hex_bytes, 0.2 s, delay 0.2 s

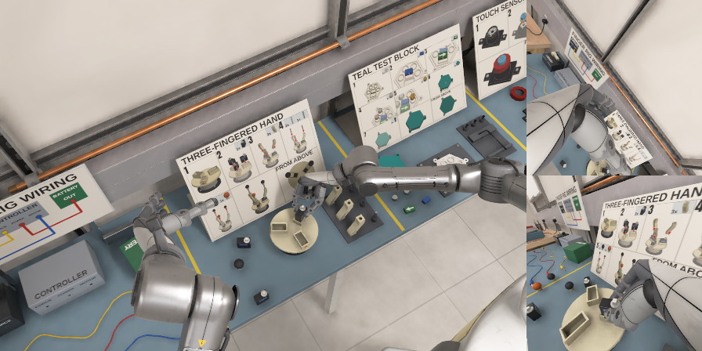R 47 1306 676, -36 74 -57, -84 0 54, 6, tips 16 35 134, 17 64 135, 7 49 68, -11 47 60. L -183 777 426, 43 38 82, 86 -44 -25, 104, tips 9 10 133, 25 -112 135, 7 -113 135, -11 -113 131. Camera 1407, -4 85 52, 100 5 0

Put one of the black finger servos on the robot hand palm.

7D7801825800800800FFF800800800800800800800800800800800800800800800800800800000800800800800800800800800800800800800
